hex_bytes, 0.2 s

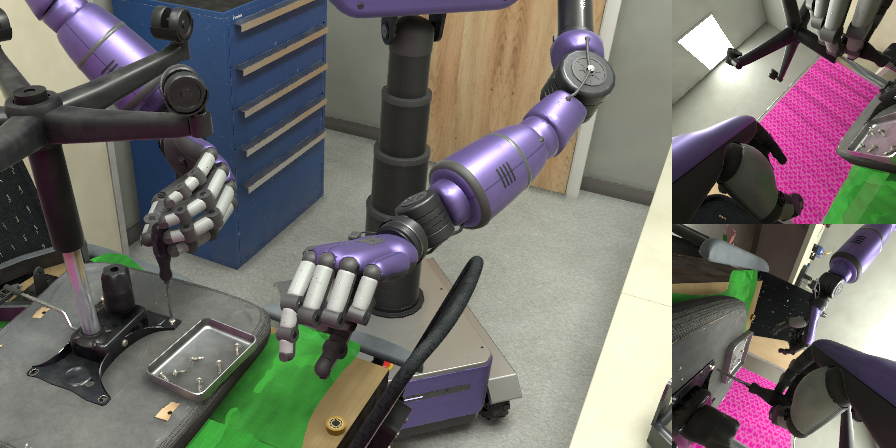R -279 688 1078, -38 21 -90, 92 -5 -40, 26, tips 27 55 218, 37 107 219, 7 108 219, -21 102 213, -48 106 191. L -24 759 866, -33 66 -68, 53 72 44, 45, tips 27 -33 218, 27 -132 220, 11 -76 130, -17 -70 116, -37 -68 104. Camera 1605, 1 52 86, 100 -2 0

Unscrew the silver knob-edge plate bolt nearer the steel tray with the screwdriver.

80680F807A147E987CEF7800800800800800800800800800800800800800800800800800800800800800BBE800800800800800800800800800800800800800800800
